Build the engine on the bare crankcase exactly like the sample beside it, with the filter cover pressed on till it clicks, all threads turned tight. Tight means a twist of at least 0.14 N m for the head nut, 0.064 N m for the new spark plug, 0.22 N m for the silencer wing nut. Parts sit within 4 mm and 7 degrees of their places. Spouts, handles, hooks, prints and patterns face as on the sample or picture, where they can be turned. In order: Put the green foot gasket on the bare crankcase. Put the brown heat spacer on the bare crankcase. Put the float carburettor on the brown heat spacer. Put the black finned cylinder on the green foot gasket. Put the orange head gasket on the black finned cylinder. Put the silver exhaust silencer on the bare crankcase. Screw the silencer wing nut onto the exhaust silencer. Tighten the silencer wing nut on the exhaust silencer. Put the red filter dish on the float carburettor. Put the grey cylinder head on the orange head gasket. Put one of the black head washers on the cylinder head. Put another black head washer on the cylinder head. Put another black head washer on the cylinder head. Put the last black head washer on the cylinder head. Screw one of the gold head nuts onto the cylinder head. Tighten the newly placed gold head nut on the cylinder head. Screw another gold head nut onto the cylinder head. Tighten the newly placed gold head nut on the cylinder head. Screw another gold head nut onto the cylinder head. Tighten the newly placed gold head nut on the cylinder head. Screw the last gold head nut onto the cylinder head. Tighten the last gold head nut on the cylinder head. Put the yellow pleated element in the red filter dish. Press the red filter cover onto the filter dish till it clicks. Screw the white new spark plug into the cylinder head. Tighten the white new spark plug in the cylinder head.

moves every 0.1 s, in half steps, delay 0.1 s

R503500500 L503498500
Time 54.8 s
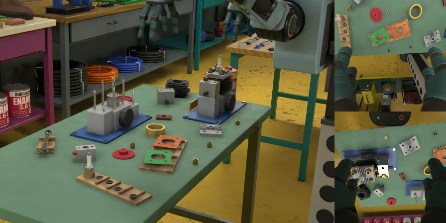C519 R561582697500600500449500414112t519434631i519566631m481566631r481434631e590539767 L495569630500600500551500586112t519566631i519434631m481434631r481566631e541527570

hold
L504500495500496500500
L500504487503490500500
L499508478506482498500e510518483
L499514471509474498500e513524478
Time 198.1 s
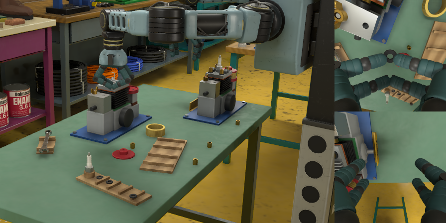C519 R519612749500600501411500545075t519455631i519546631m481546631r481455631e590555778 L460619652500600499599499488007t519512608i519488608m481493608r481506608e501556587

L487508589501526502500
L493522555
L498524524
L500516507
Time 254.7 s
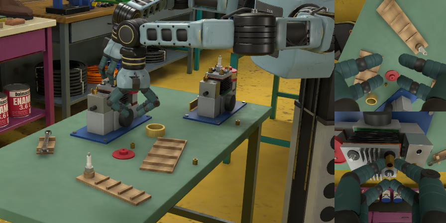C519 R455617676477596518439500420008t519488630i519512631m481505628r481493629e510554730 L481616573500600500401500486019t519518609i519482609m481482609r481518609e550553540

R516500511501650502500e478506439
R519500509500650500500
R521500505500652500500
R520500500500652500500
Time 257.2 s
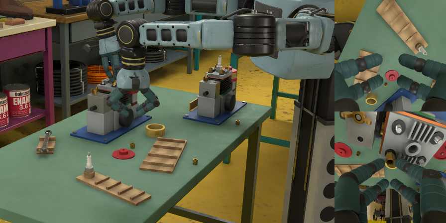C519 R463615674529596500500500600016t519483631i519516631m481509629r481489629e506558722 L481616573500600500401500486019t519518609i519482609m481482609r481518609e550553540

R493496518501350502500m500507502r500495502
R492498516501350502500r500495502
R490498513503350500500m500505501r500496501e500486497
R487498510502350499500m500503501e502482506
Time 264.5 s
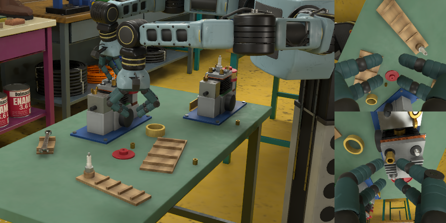C519 R460615678510596527407500536018t519483631i519517631m481516631r481484631e506555720 L481616573500600500401500486019t519518609i519482609m481482609r481518609e550553540

R484498502502348499500
R483498497502350499500e512488536
R485498493502350499500r500499500e516492545
R487498490500350500500e518492549 Le498502501
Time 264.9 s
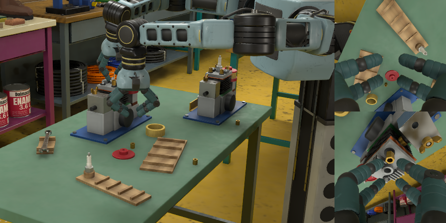C519 R457615678489596527408500461018t519483631i519517631m481517631r481483631e507555724 L481616573500600500401500486019t519518609i519482609m481482609r481518609e550553540

R490500487500350500500e523500555
R493498483500350500500e525504554
R497498482500348500500e525506551
R501498482500348500500e524504542
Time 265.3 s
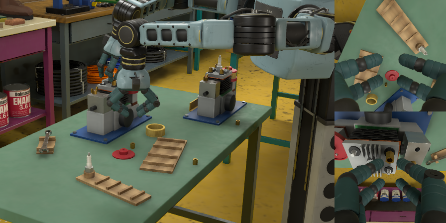C519 R454615675472596506481500402018t519483631i519517631m481517631r481483631e512554735 L481616573500600500401500486019t519518609i519482609m481482609r481518609e550553540

R504498482500350500500
R508498484500350500500
R511498484500350500500
R515500487498348501500e500516503
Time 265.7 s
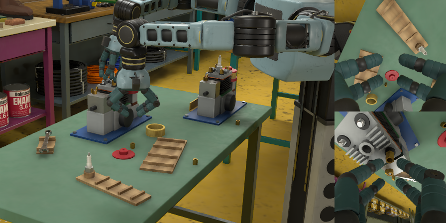C519 R455615671478596482563500422018t519483631i519517631m481517631r481483631e515556740 L481616573500600500401500486019t519518609i519482609m481482609r481518609e550554540

R518506491498348501500e494514492
R519510496498356501500e487514482
R516510498498396501500
hold
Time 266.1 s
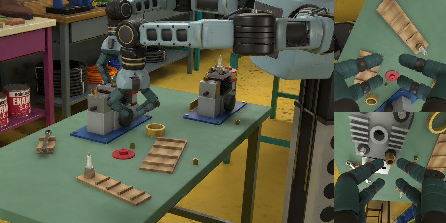C519 R458616670498596471600500492018t519483631i519517631m481517631r481483631e514558739 L481616573500600500401500486019t519518609i519482609m481482609r481518609e550553540

hold
hold
hold
hold
R501500502501502502500t500505500i500495500m500496500r500505500
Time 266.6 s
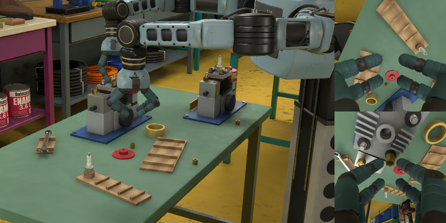C519 R458616670500596471600500501018t519483631i519517631m481517631r481483631e514558739 L481616573500600500401500486019t519518609i519482609m481482609r481518609e550553540

R501500502501504502500
R503500500500506500500t500505500i500495500m500495500
R503498500t500502499i500497499m500498499r500502499
R503498500500504500500t500504498i500493497m500494498r500506498
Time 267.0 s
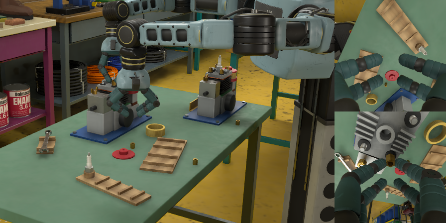C519 R458617670499596471600500498011t519487631i519514632m481513631r481487631e514558739 L481616573500600500401500486019t519518609i519482609m481482609r481518609e550553540

R500498500500512500500t500507497i500488495m500490496r500510496
R496498501500552500500t500508497i500487495m500490496r500511496
R491498502500598500500t500508497i500487495m500492497
R488498504500632500500t500508497r500506497e506486508
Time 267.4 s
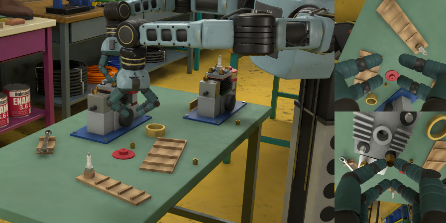C519 R458617670495596472598500482008t519488630i519513631m481506628r481494628e515558739 L481616573500600500401500486019t519518609i519482609m481482609r481518609e550553540

R486498508500646500500e500484500
R488498511498650501500e493480488
R491498514500650503500
R495498516500650503500
